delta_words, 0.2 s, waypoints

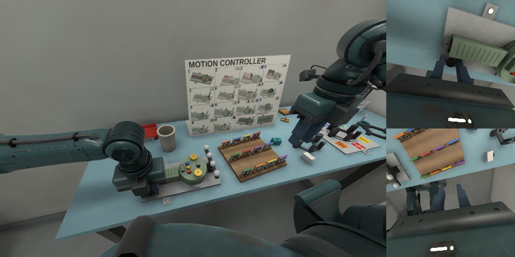R 277 239 244, 1 100 -1, 97 -1 23, 28. L -127 388 175, -1 100 0, 97 1 23, 28. Base. Head -19 40. Camera 413, 0 64 76, 100 0 0

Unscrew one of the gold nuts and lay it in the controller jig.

R right 0 L right 0 tipaway 0 open 5 B500500500
